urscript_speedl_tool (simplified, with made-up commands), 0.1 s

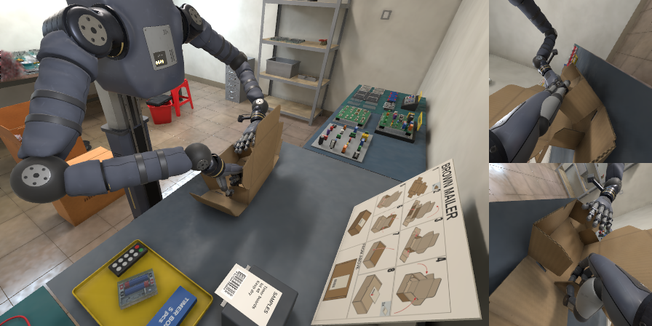R -4 523 565, 35 92 -16, 43 0 90, 0, tips 17 37 106, 19 51 107, 7 45 62, -10 43 56, -22 42 51. L 63 511 786, 24 81 -54, 57 33 75, 29, tips 55 -105 74, 27 -143 97, 4 -153 102, -17 -144 98, -40 -123 85. Base. Camera 557, 3 58 82, 100 -5 0

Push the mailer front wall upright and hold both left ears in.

right: speedl(in_tool([0.000, 0.000, 0.000, 0.00, 0.00, 0.00]), a=5)
right: rq_move(255)
right: set_thumb([0.000, 0.000, 0.000])
right: set_index([0.000, 0.000, 0.000])
right: set_middle([0.000, 0.000, 0.000])
right: set_ring([0.000, 0.000, 0.000])
right: set_little([0.000, 0.000, 0.000])
left: speedl(in_tool([-0.009, 0.023, 0.047, 0.05, 0.66, -0.28]), a=5)
left: rq_move(178)
left: set_thumb([0.014, 0.011, 0.000])
left: set_index([0.000, 0.000, 0.000])
left: set_middle([0.000, 0.000, 0.000])
left: set_ring([0.000, 0.000, 0.000])
left: set_little([0.000, 0.000, 0.000])
set_base([0.000, 0.000, 0.00])
